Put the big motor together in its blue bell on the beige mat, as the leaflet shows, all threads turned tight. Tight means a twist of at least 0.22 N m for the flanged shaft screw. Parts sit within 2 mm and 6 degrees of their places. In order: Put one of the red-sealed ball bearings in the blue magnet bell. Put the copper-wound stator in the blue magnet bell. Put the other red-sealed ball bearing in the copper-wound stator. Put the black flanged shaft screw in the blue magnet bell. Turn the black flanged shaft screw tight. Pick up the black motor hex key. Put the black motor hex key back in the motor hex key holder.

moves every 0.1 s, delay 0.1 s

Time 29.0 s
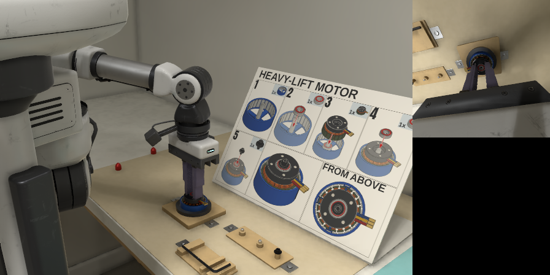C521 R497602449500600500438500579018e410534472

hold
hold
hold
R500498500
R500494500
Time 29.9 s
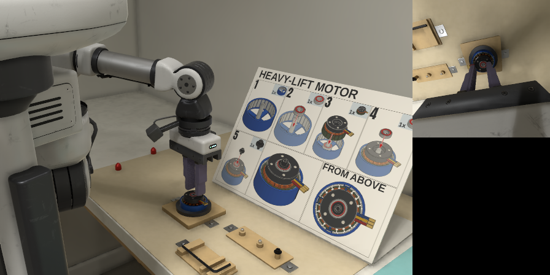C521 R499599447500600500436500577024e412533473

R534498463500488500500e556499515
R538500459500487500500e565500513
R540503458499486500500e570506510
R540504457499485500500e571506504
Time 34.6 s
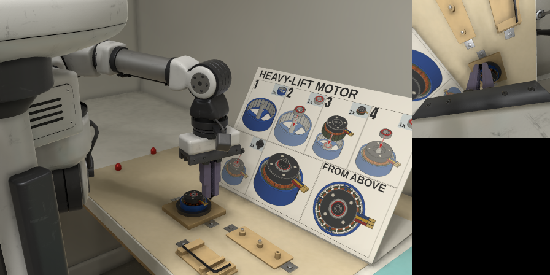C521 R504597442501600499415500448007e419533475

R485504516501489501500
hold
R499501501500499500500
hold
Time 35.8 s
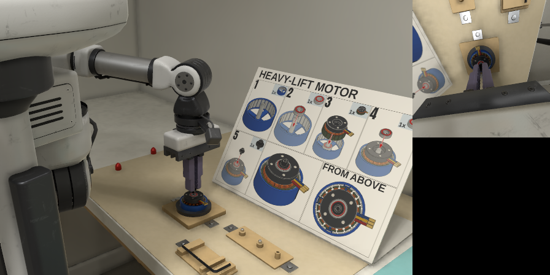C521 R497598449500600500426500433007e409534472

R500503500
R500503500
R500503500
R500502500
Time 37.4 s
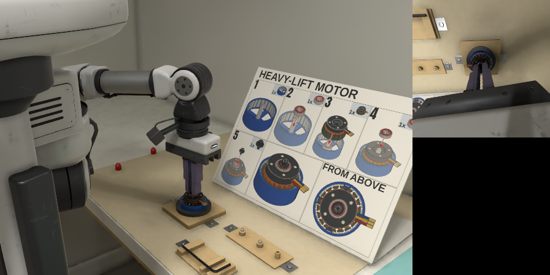C521 R497600449500600500433500574007e411552477

R500501500500562500500e500501500
R500501500500562500500
R500501500501562500500e500500500
R500501500501561500500e500499500
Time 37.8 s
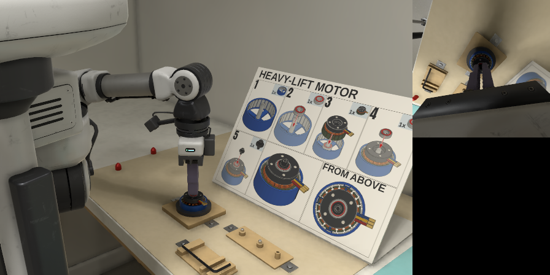C521 R497600449500600500517500599007e412556478

R500501500500561500500e499492498
R500501500500562500500e499498499
R500501500500562500500e501502500
R500501500500562500500e500501500
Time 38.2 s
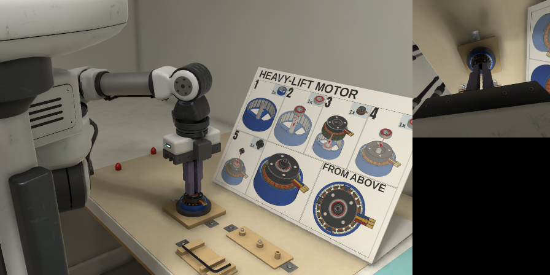C521 R497600449500600500587500549007e411554478

R500501500500562500500
R500501500501562500500e500500500
R500501500501562500500e500496499
R500501500501561500500
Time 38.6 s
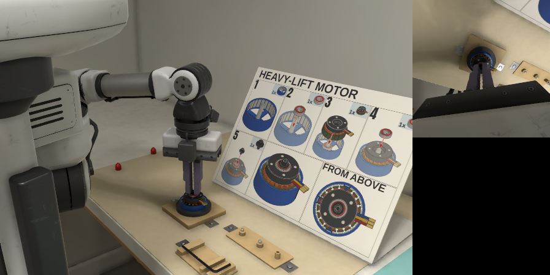C521 R497600449500600500593500462007e412555478

R500501500500561500500e499500500
R500501500500562500500
R500501500501558500500
R500501500501537500500
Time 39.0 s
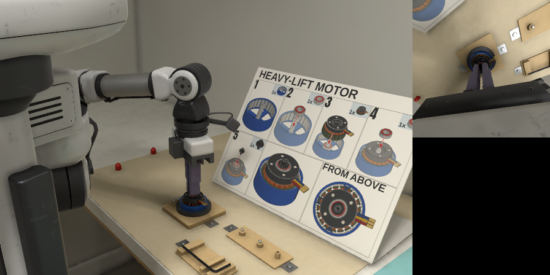C521 R497600449500600500529500404007e412556478

R500501500500514500500
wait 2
R500501500500500500510
R500501500500500500509
hold
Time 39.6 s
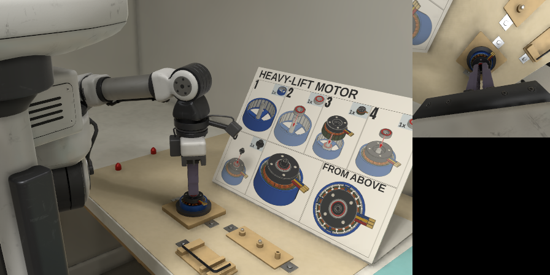C521 R497600449500600500507500400007e412559479

hold
hold
hold
R500500500500496500500e500495499
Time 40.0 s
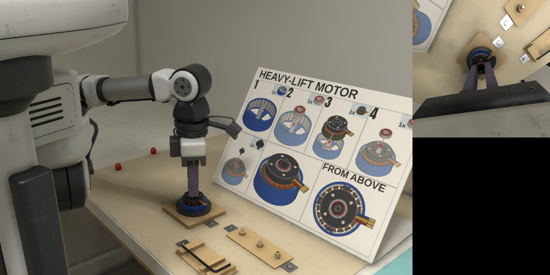C521 R497601449500600500507500400017e412559479

R500500500500475500500e497488498
R500499501500452500500
R500499500500441500500
R501500500499438500500
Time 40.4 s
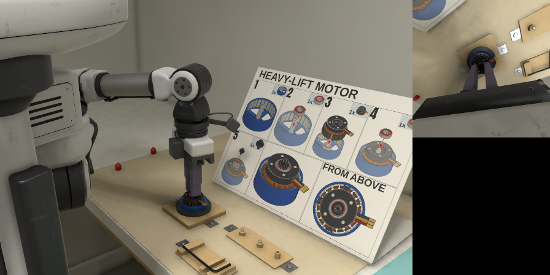C521 R497600449500600500551500414016e411555478

R501500500499438500500
R500500500499438500500
R500500500500438500500
R500500500500438500500e497473491
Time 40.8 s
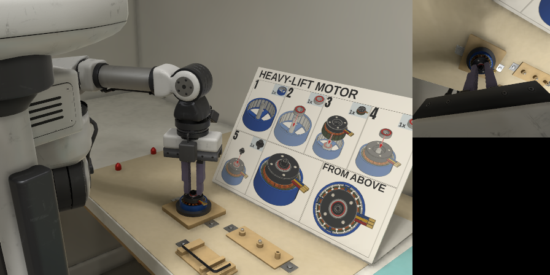C521 R497600449500600500599500486016e410546476

R500500500500439500500
R500499500499439500500e498479492
R500499500499438499500e498494497
R500500500500438499500e499498499
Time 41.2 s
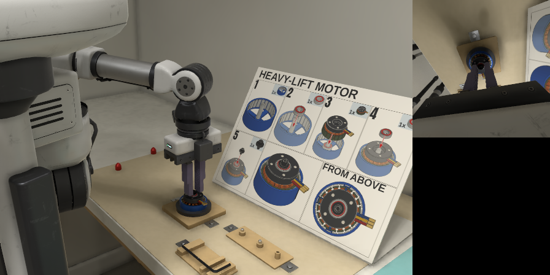C521 R497600449500600500573500568016e410535472

R500500500500438500500e500500500
R500500500500438500500e500497499
R500500499499438500500e500501500
R500500500499438500500e500504502
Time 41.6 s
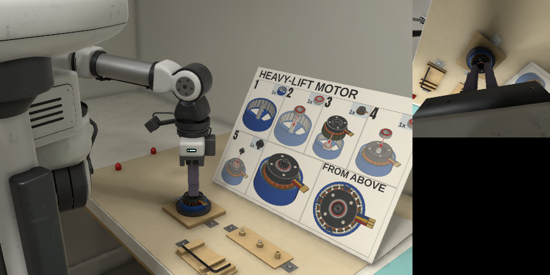C521 R497600449500600500492500600016e409534472

R500500500500438500500e500502501
R500500500500438500500e500501500
R500500500500438500500e500498499
R500500500500438500500e500501501
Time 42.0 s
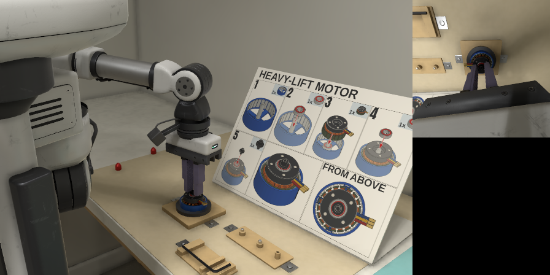C521 R497600449500600500417500555016e409535472

R500500500500438500500e500498500
R500500500499443500500e499497499
R500500500500463500500e499498499
hold
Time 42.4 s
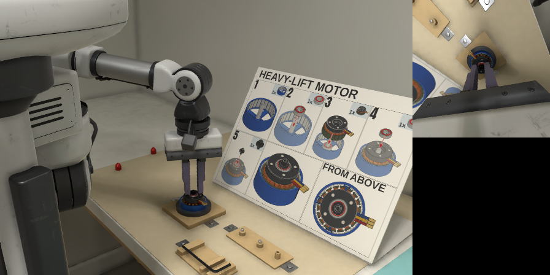C521 R497600449500600500403500476016e409534472

R500500500500498500500
hold
R500500500500500500484
hold
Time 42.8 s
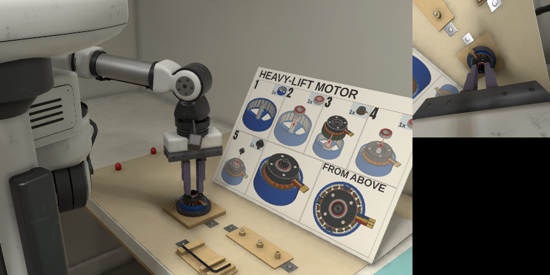C521 R497600449500600500405500470016e409534472

hold
hold
hold
R500500500
R500500500500504500500
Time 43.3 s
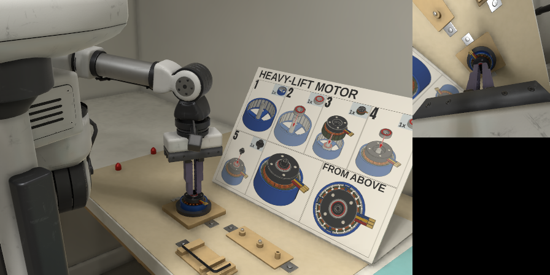C521 R497600449500600500405500470007e409534472

R500500500500525500500
R500500500500548500500
R500500500500559500500
R500500500500561500500
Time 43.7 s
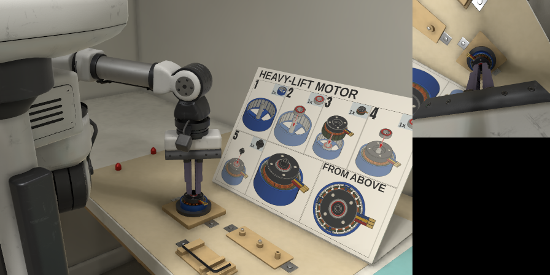C521 R497600449500600500400500505007e409538473

R500500500500562500500
R500500500500562500500e504527508
R500500501501562500500
R500500500501562500500
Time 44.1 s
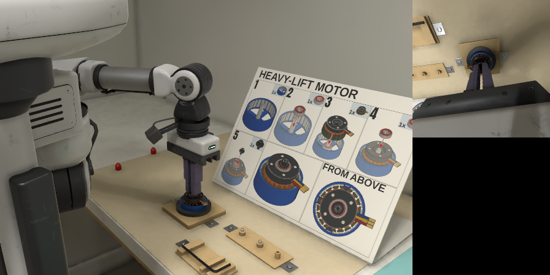C521 R497600449500600500441500581007e411549477

R500500500500562500500e502513503
R500500500500562500500e500502500
R500500500500561500500
R500500500501562500500e498499500
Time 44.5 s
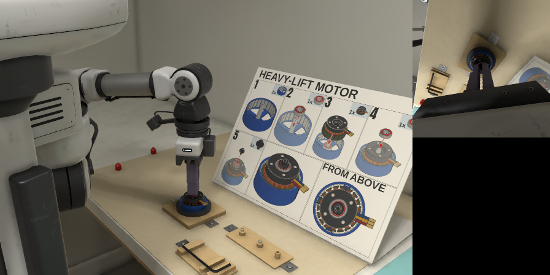C521 R497600449500600500527500596007e412554478

R500500500500562500500e500500500
R500500500500562500500e500501500
R501500500500562500500e500498500
R500500500501562500500
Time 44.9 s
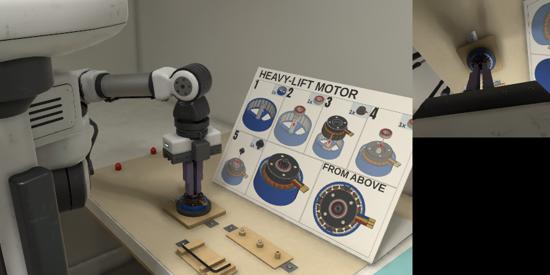C521 R497600449500600500592500540007e412555478

R500500500501562500500e500494499
R500500500500562500500
R500500500500562500500e500501500
R500500500500562500500e499499500
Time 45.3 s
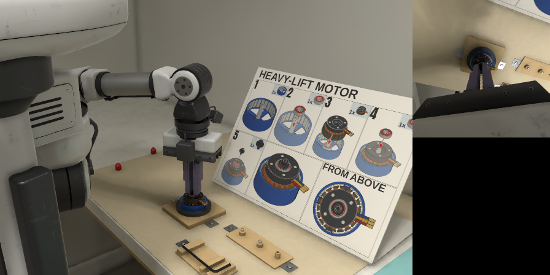C521 R497600449500600500588500453007e412555478

R500500500501562500500
R500500500501558500500
R500500500500537500500
R500500500500514500500
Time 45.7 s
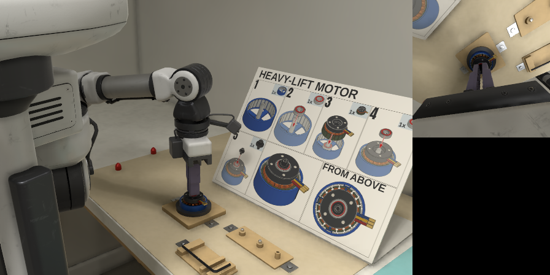C521 R497600449500600500520500402007e413558479

hold
hold
R500500500500500500510
R500500500500500500509
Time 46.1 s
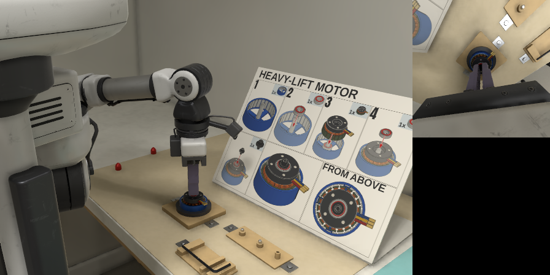C521 R497600449500600500507500400007e413559479

hold
hold
R500500501500496500500
R500500500500475500500
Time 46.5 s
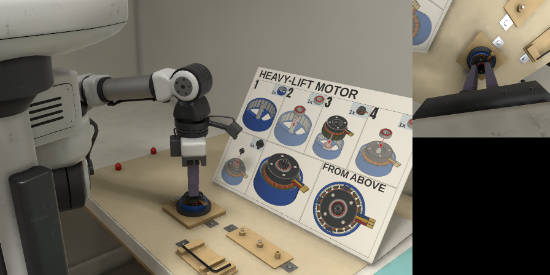C521 R497600449500600500508500400016e413559479

R500500500500452500500e496480496
R500500500500441500500
R500500500499438500500
R500500500499438499500
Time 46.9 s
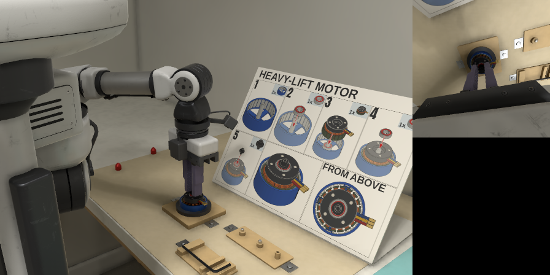C521 R497600449500600500568500427016e411552478

R500500500500438500500
R500499499500438500500
R501499500500438500500
R500500500499439499500
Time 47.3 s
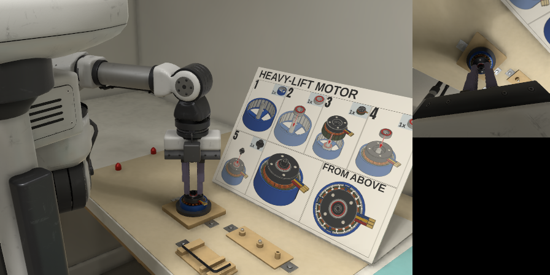C521 R497600449500600500600500509016e410543475

R500500500499439499500
R500500500500438500500e500490497
R500500500500438500500e501495499
R500501500499438500500e500502501
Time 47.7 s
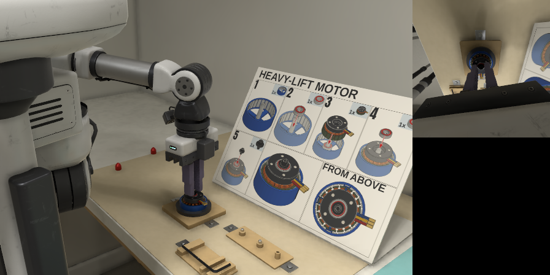C521 R497600449500600500556500583016e409535472

R500500500499438500500e500496498
R500500500500438500500e500502501
R500500500500438500500e500502501
R500500500500438500500e500504502
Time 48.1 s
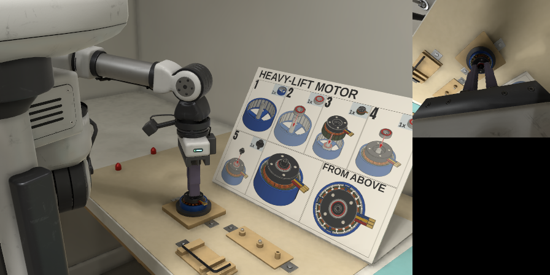C521 R497600449500600500470500595016e409534472

R500500500500438500500e500497499
R500500500500438500500e500500500
R500500500500438500500e499499500
R500500500500438500500e500501501
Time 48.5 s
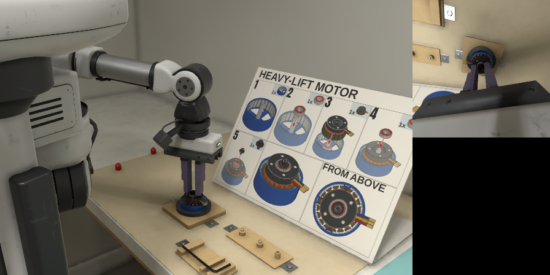C521 R497600449500600500407500535016e409534472

R500500500500442500500
R500500499500463500500
hold
hold
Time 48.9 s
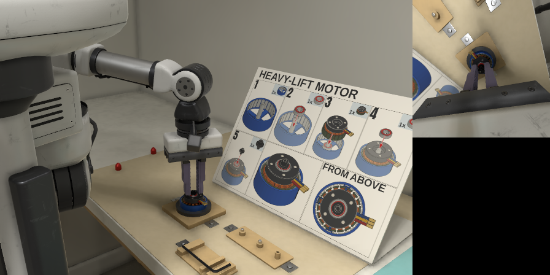C521 R497600449499600500405500470016e410532471

hold
R500500501500500499484
hold
R500500500
hold
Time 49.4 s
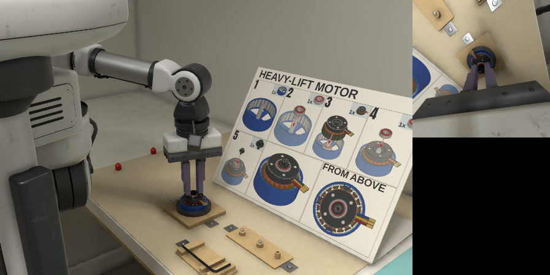C521 R497600449500600500405500470016e409532471

hold
hold
R500500500500513501500
R500500500500537501500e502519508
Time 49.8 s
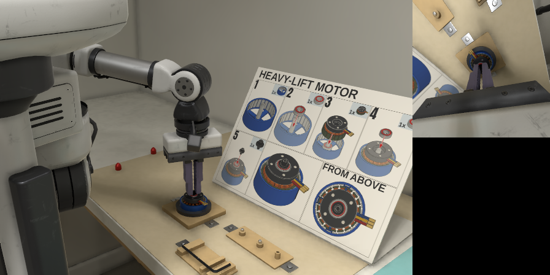C521 R497600449500600500405500470007e409532471

R500500500500555500500
R500500500500561500500
R500500500500562500500
R500500500500562500500
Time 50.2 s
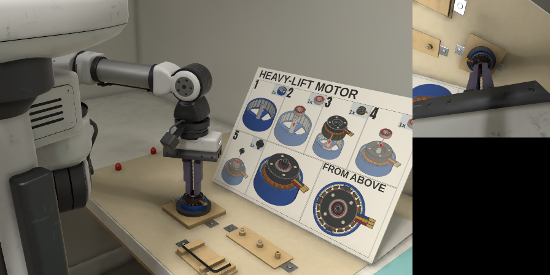C521 R497600449500600500407500537007e410541474

R500500500500562500500
R500500500501562500500
R500500500501562500500
R500500501500562500500
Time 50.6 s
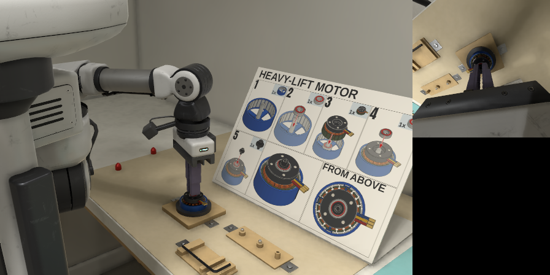C521 R497600449500600500471500596007e411550477

R500500501500562500500e501506501
R500500501500561500500
R500500500501561500500e501499500
R500500500501562500500e500498500
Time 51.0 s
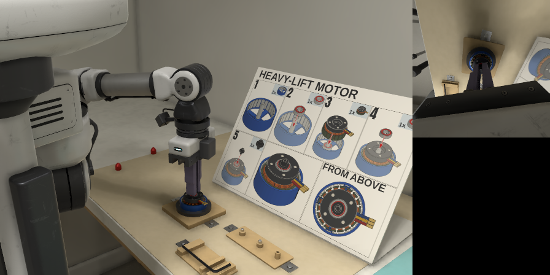C521 R497600449500600500557500582007e412555478

R500500500500562500500e500500500
R500500500500562500500e498496499
R500500500500562500500
R500500500501562500500e499499500
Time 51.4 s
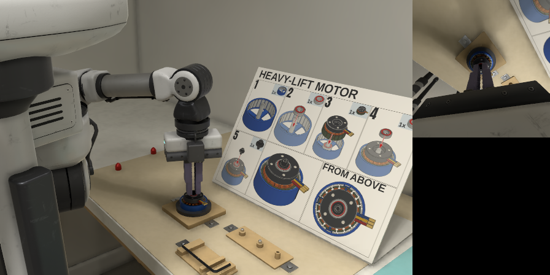C521 R497601449500600500600500507007e412554478

R500500501501562500500e499499500
R500500501500562500500e500502500
R500500500500562500500e500497499
R501500500501562500500
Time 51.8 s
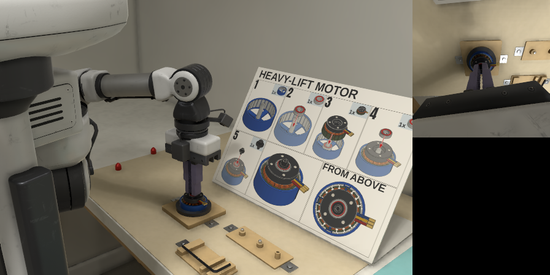C521 R497601449500600500568500426007e412555478

R500500500501549500500
R500500500500525500500e501505501
hold
hold
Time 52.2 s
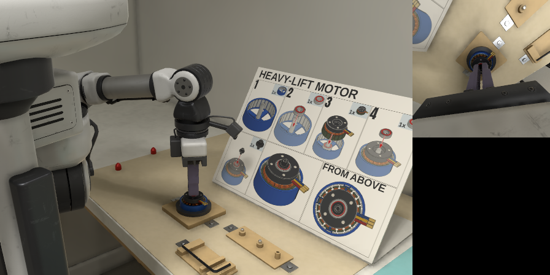C521 R497601449500600500508500400007e412557478

hold
R500500500500500500510
R500500500500500500509
hold
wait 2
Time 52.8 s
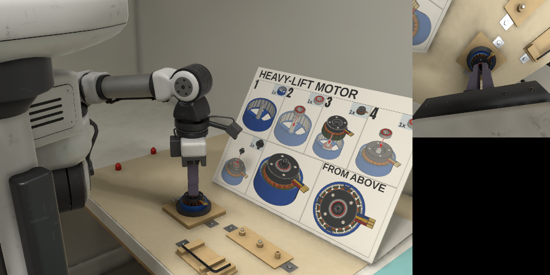C521 R497601449500600500507500400012e412557478

hold
R501500500500486500500
R501500500500463500500
R500500500500445500500
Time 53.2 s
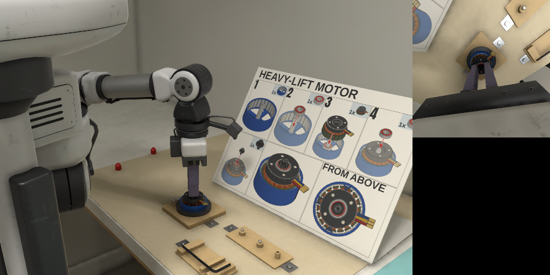C521 R497601449500600500514500401016e412556478

R499500500500439500500
R500500500500438500500
R500500500500438500500
R500499500499438499500
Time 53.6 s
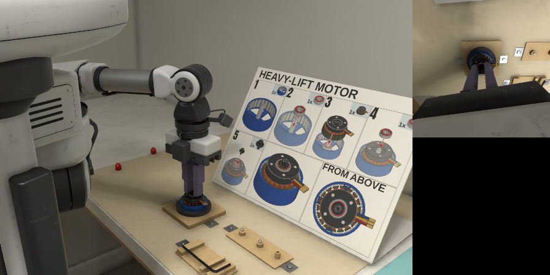C521 R497601449500600500583500444016e411547476

R500499500499438499500
R500500500500439500500
R500500500500439500500e500479493
R500500500500438500500e499491497
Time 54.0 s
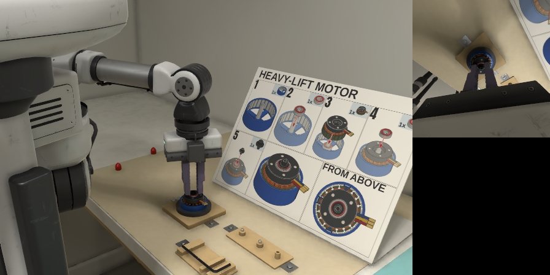C521 R497601449500600500595500530016e409537473

R500500500499438500500e499498499
R501500500499438500500e500502501
R500500500500438500500e500499500
R500500500500438500500e499500500
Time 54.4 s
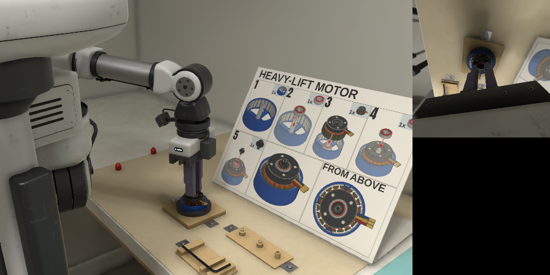C521 R497600449500600500536500593016e410535472

R500500500500438500500e499497499
R500500500500438500500e499500500
R500500500500438500500e499499500
R500500500500438500500e499501501
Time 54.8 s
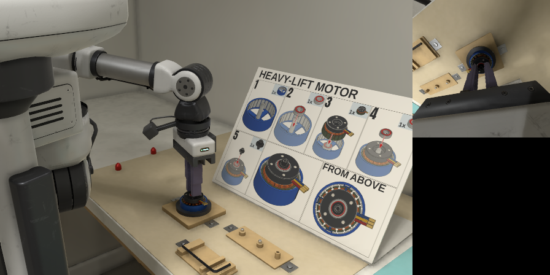C521 R497600449500600500449500586016e410534472

R500500500500438500500e500504502
R500500500500438500500e500501500
R500500500500438500500e500501500
R500500500500452500500e500502501
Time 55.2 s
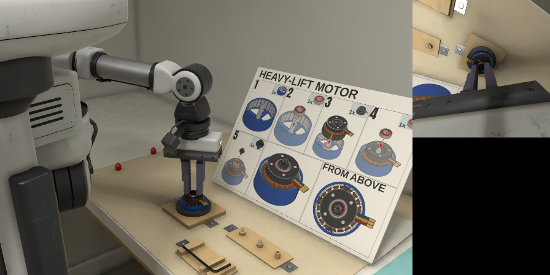C521 R497601449500600500401500514016e410535472

R500500500500476500500
R500500500500493500500
hold
hold
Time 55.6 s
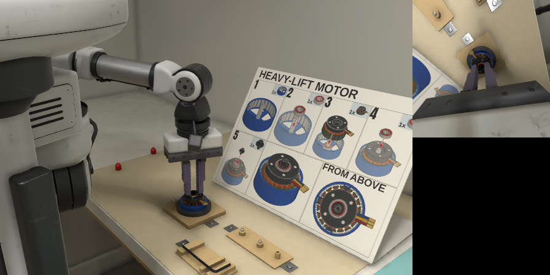C521 R497600449500600500405500470016e410535472

R500500500500501500484
hold
hold
hold
hold
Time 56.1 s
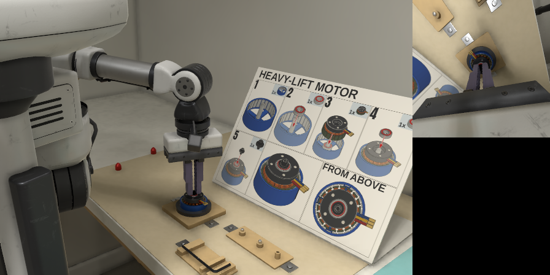C521 R497600449500600500404500471007e410535472

hold
R500500500500513500500
R500500500500537500500
R500501500500555500500e502526509
R500501500500561500500
